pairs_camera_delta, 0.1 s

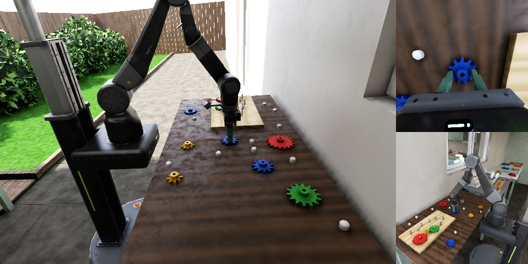R 136 18 943, 8 88 46, 4 -47 88, 44. Base. Camera 490, -8 -88 -46

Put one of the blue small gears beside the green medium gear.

position x=+0 y=+5 z=+3 rotation rx=+0.0 ry=+0.0 rz=-0.1 | base forward=+0 left=+0 turn_left=+0.0
